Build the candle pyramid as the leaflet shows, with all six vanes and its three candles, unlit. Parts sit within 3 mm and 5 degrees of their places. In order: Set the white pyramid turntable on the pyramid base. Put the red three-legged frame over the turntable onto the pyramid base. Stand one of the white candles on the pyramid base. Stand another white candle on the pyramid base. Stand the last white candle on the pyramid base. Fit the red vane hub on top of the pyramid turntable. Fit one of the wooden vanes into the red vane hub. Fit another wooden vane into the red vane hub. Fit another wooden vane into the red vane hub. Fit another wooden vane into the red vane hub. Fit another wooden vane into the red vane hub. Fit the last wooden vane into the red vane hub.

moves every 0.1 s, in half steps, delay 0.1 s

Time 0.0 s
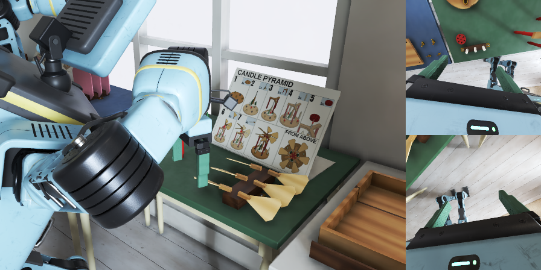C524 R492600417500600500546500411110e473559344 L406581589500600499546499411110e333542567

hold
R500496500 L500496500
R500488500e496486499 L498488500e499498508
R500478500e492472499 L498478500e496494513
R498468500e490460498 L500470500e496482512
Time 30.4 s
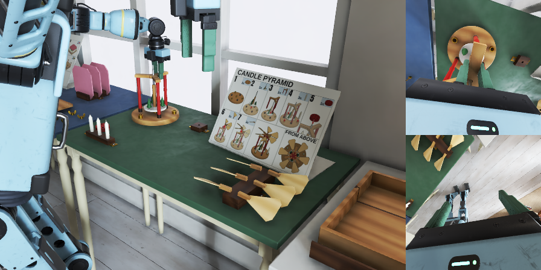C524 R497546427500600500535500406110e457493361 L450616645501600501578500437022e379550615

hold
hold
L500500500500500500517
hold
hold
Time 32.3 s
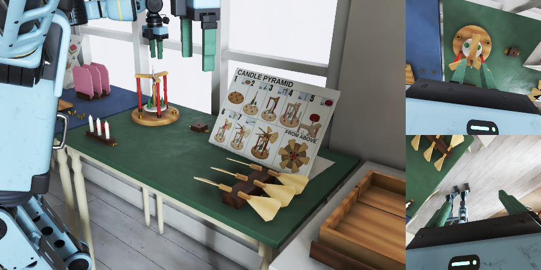C524 R497546427500600500535500406110e457493361 L447592641502600502568500426033e371543616

L444510422503580492500
L442518420501584492500
L442522418501586492500
L444528418499586492500
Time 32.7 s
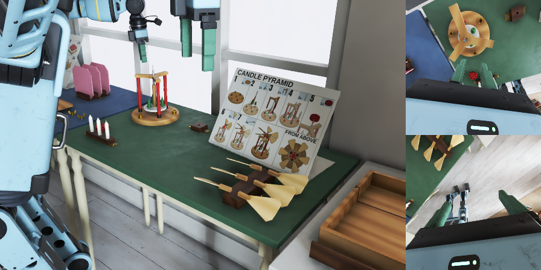C524 R496546427500600500535500406110e457493361 L435594625509600502514500401033e351541614

L446534420497586491500
L446540422495584491500e435492475
L446546422495584491500
L449554425493586493500
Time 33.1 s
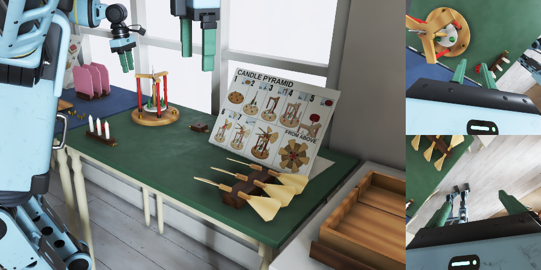C524 R497546427500600500535500406110e457493361 L422602608514599493452500412033e336539608

L449558427493586495500
L449560429493584495500
L448562431492584497500
L448560435490582498500
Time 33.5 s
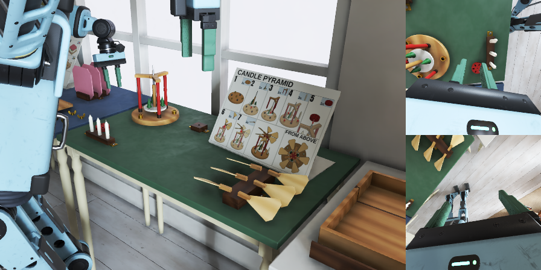C524 R496546427500600500535500406110e457493361 L410614592509597479409500458033e332537606

L451556439490576498500e508512503
L462550449492562499500e511510508
L472544463496546499500e519512509
L483538481498526502500e516506511
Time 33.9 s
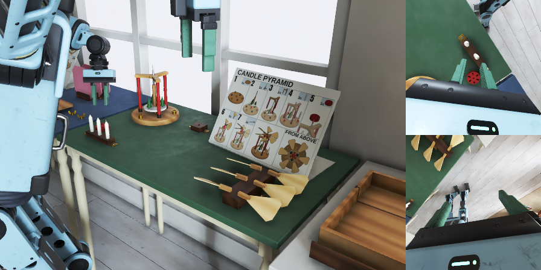C524 R496546427501600500535500406110e457493361 L401626580498596471400500509033e334539608

L493532493e515508508
L500520500500502500500
L500512500
L500504500
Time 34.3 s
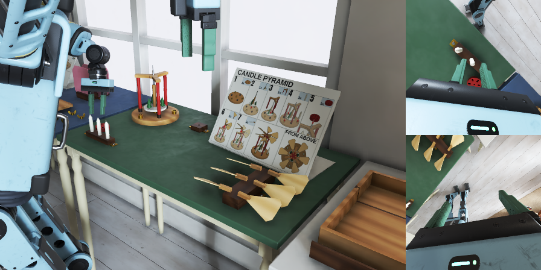C524 R496546427500600500535500406110e457493361 L399632579495595471402500517033e337540609

hold
hold
L498518498500498500497
L499538496
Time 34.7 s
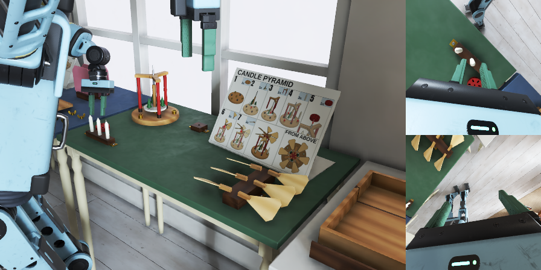C524 R496546427500600500535500406110e457493361 L399634578495596471401500517029e338541609

L498550498
L500550498
L500540500
L500526500
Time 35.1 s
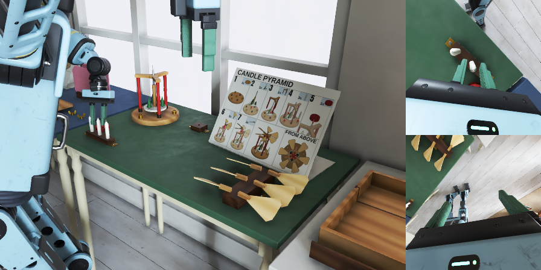C524 R497546427500600500535500406110e457493361 L399644578495595471401500516030e343544611

L500514500
L500506500
L500502500
hold
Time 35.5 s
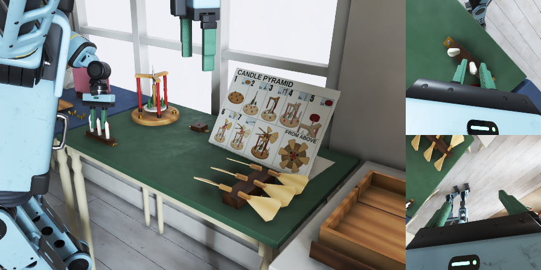C524 R496546427500600500535500406110e457493361 L399646578495596471401500516030e344545612

L500500500500500500471
hold
hold
hold
hold
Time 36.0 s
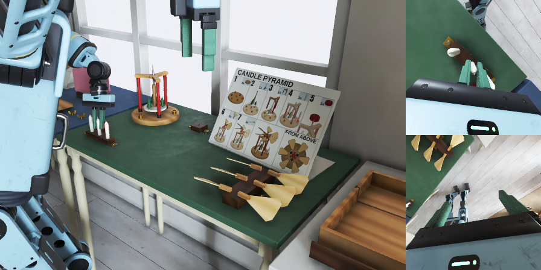C524 R496546427500600500535500406110e457493361 L399646578495596471401500516013e344545612

hold
L502480500
L508462501500494500500
L524464502500476500500
L544478503500456500500
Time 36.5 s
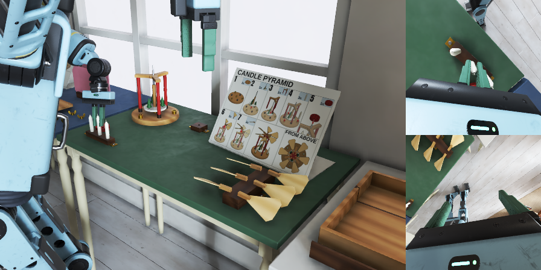C524 R496546427500600500535500406110e457493361 L400641578496596471401500512013e342543611

L564486506500436500500
L575488510500422498500
L581488511500418498500
L581488511500418498500
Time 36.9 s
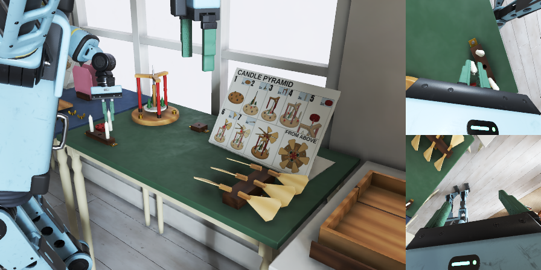C524 R497546427500600500535500406110e457493361 L414638579511596473407500463013e346545612

L579488511500416500500
L577488513500418500500
L574488516500416498500
L572488520500416498500e549512510
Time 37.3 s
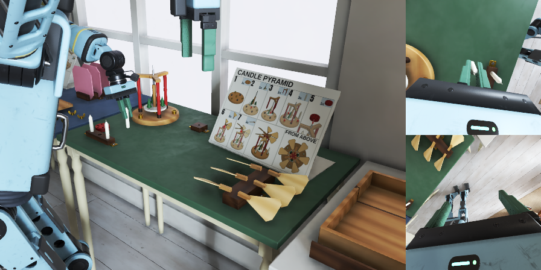C524 R496546427500600500535500406110e457493361 L432635582524596484446500416013e354549614

L569488525500414500500e557510509
L568486531500412500500
L561490536498412500500
L556490542500410498500
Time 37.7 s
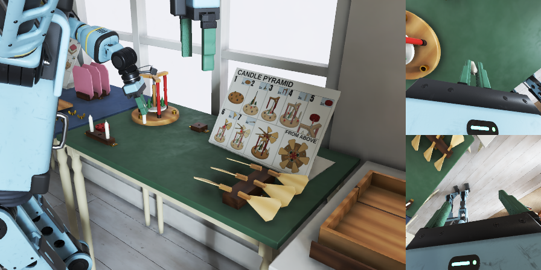C524 R496546427500600500535500406110e457492361 L447633587529596502508500400013e367552615

L551486547500410498500
L549486550500410500500
L544488556498410500500e561508496
L539488559500412500500e559504495
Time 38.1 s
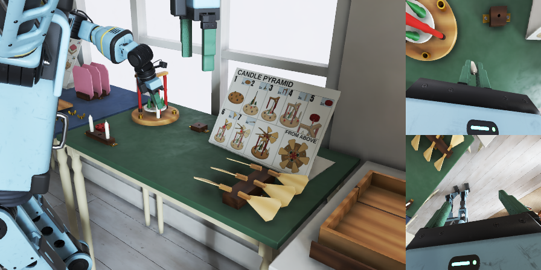C524 R496546427500600500535500406110e457492361 L458630597521596520569500428013e380555614

L534486564500412500500e556506493
L530486568500412500500e557508489
L527486571500412498500e551504488
L525488571500412498500e557506485
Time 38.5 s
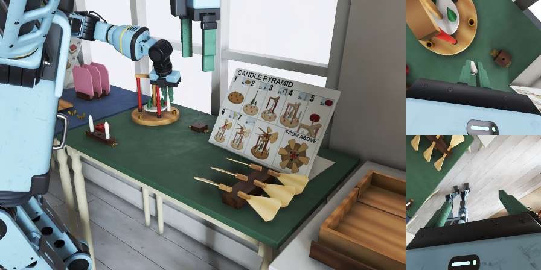C524 R496546427501600500535500406110e457492361 L466627612504596528599500486013e392556612

L525490571500412500500e562506482
L525486569500412500500
L522490562502420500500
L520496554502432500500
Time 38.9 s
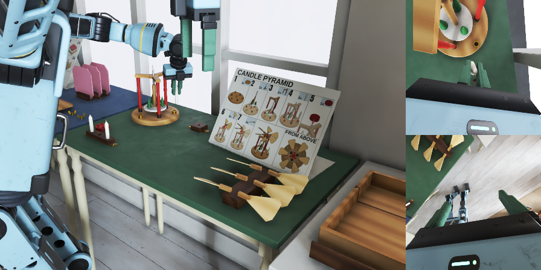C524 R497546427500600500535500406110e457493361 L472625627485596524586501550013e406557607

L517506547502442500500
L507530532502464498500
L498554514502486498500
L485552508
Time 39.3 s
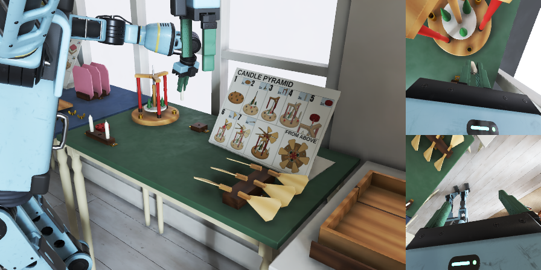C524 R497546427500600500535500406110e457493361 L475629635478596518563500578013e415561600

L479532505500500500500
L483514503
L490508500
hold
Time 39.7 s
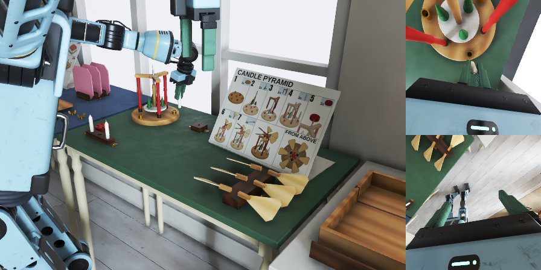C524 R496546427500600500535500406110e457493361 L471635636478596518563500578013e413563601

L498502500
hold
hold
L485500504
L472500508
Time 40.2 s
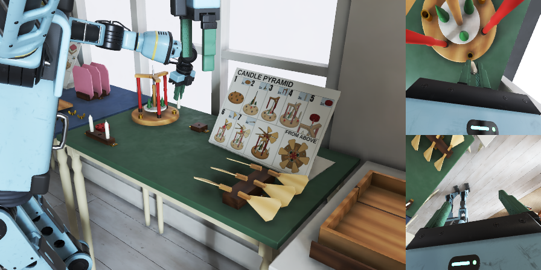C524 R496546427500600500535500406110e457493361 L471635636478596518563500578013e411563602

L472504508e475492514
L483508503
L494506501
L498506500
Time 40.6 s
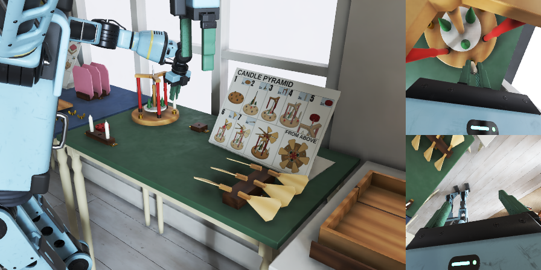C524 R496546427501600500535500406110e457492361 L466637637478596518563500578013e407563604

L500502500
hold
hold
hold
hold
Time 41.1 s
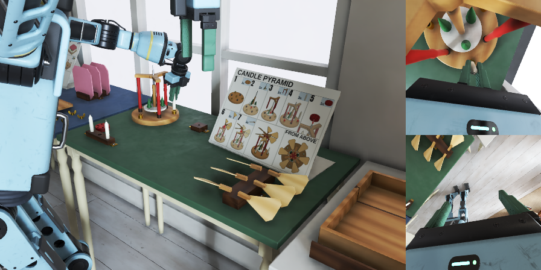C524 R496546427500600500535500406110e457492361 L466637637478596518563500578013e407563604

L500504502
L500508502
L500510500
L502510498
L502510498
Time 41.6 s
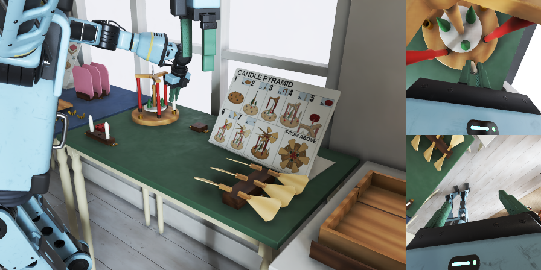C524 R496546427500600500535500406110e457492361 L466639637478596518563500578013e408564604

L500510500
L500498500
hold
L500494502
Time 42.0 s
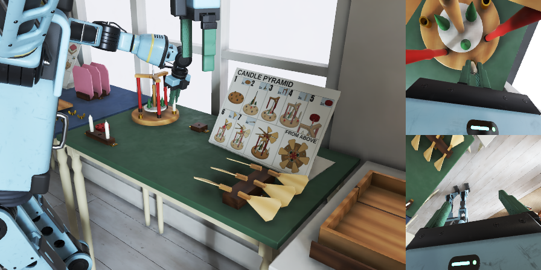C524 R497546427500600500535500406110e457492361 L466639637478596518563500578013e408564604

hold
L500500500
hold
L500496500
L500490500
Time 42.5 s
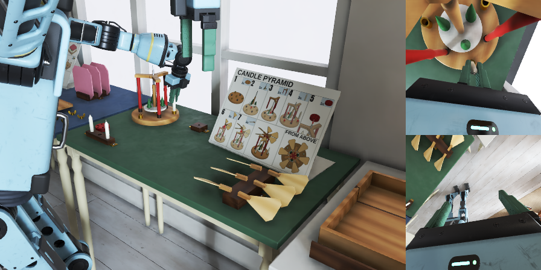C524 R496546427500600500535500406110e457492361 L466639637478596518563500578013e408564604

L500488500
hold
L500500500
L500502500
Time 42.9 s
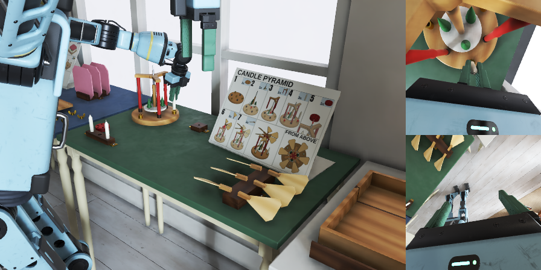C524 R496546427500600500535500406110e457492361 L466637637478596518563500578013e407563604

L500502500
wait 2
L500502500
L498504500
L498508500
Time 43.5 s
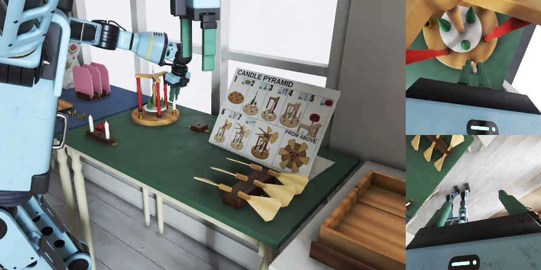C524 R496546427500600500535500406110e457492361 L466638637478596518563500578013e407563604

L498510500
L500512500
L500500500
hold
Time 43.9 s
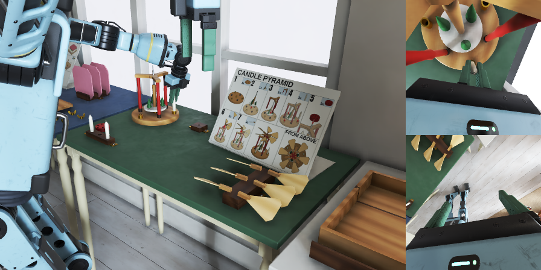C524 R496546427500600500535500406110e457492361 L466640637478596518563500578013e408564604

hold
hold
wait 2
L500492500
L500486500
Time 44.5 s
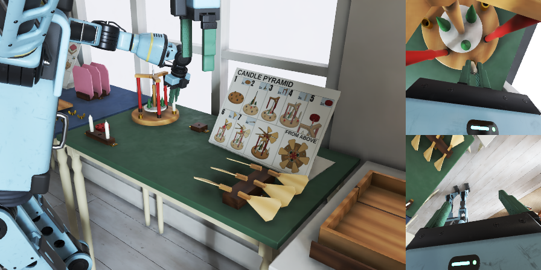C524 R497546427500600500535500406110e457492361 L465639637478596518563500578013e407564604

hold
L498500502
hold
L500502500
